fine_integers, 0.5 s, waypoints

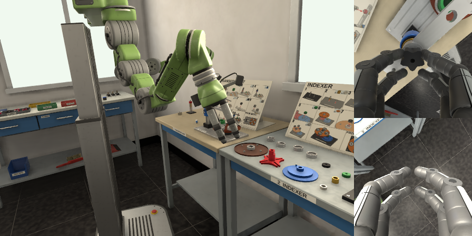R 316 -696 239, 29 -22 -93, -36 -93 10, 4, tips 18 -10 147, 18 10 147, -18 10 147, -18 -10 147. L 528 61 189, -3 2 -100, -55 -83 0, 23, tips 18 18 147, 18 -20 147, -18 -17 146, -18 17 146. Base. Camera 63 -1243 455, 20 94 -26, 97 -23 -8
31581,-69636,23891,28910,-5214,4898,417,1842,-986,14671,1842,1031,14696,-1842,1031,14696,-1842,-989,14693,52770,6112,18880,-30009,9048,498,2255,1821,1814,14740,1842,-2042,14694,-1842,-1674,14641,-1842,1673,14645,0,0,0

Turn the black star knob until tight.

31572,-69606,23913,28907,-5215,4906,404,1842,-1011,14646,1842,991,14642,-1842,991,14642,-1842,-977,14697,53301,6592,18891,-24808,18968,466,480,1828,-559,13556,1842,1209,13060,-1842,1275,13101,-1842,-1320,13107,-15,-16,-2
